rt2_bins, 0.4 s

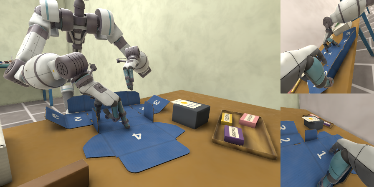R 837 -56 18, -13 20 -97, 86 52 -1, 86, tips 22 -13 151, 21 132 152, 8 54 93. L 621 142 100, 31 -5 -95, -77 57 -28, 39, tips 21 -17 153, 22 -99 155, 8 -55 93. Base. Camera 1387 -275 276, -82 52 -24, 53 85 4

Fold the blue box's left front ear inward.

0 128 128 128 128 128 128 103 128 128 128 128 128 128 128 128 128 150 134 84 128 128 119 171 128 128 128 128 128 128 128 128 128 128 128 128
